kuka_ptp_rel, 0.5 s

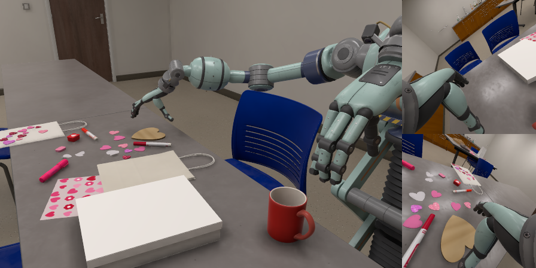R joints 20 69 -2 70 46 -68 35, 494 -738 63, 1 3 -100, 64 -77 -2, 96, tips 15 -35 108, 21 128 109, 4 129 110, -13 129 106. L joints 110 41 -88 112 -106 86 -108, 544 127 277, 0 0 -100, -100 0 0, 96, tips 15 12 123, 21 -106 124, 4 -106 125, -13 -107 122. Torso joints 278. Camera 931 378 480, -47 -80 -37, -86 51 -1

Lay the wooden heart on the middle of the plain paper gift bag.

R: PTP_REL {A1 1.18, A2 -4.31, A3 -2.52, A4 -4.39, A5 -3.21, A6 4.69, A7 -0.54}
L: PTP_REL {A1 0.02, A2 0.08, A3 0.03, A4 0.11, A5 0.01, A6 0.02, A7 0.03}
